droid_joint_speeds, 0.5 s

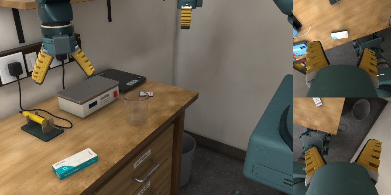R joints 9 30 -3 93 -23 54 -24, 567 -320 254, 0 0 -100, 43 -90 0, 87. L joints 5 37 1 92 -26 53 -20, 592 250 228, 0 0 -100, -53 -85 0, 79. Torso joints 106. Camera 107 623 461, 50 -74 -44, -83 -56 0

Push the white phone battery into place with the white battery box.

[0.11, 0.00, 0.08, -0.04, -0.03, 0.03, -0.44, 0.00, 0.38, 0.20, 0.19, 0.12, -0.34, -0.29, -1.24, 0.16, 0.000]
